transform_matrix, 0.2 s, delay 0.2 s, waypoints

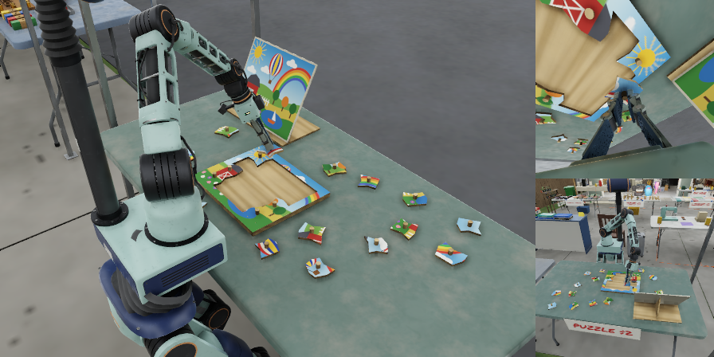R 506 299 107, 33 -21 -92, 54 84 0, 12. Base. Camera -309 -877 1019, 46 66 -59, 81 -59 -3
matrix: -0.772 0.542 0.332 0.506 0.498 0.840 -0.213 0.299 -0.395 0.001 -0.919 0.107; gripper: 0.012
base: 0.000 0.000 0.000

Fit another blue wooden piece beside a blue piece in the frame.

matrix: -0.726 0.611 0.315 0.502 0.559 0.791 -0.248 0.297 -0.401 -0.004 -0.916 0.076; gripper: 0.000
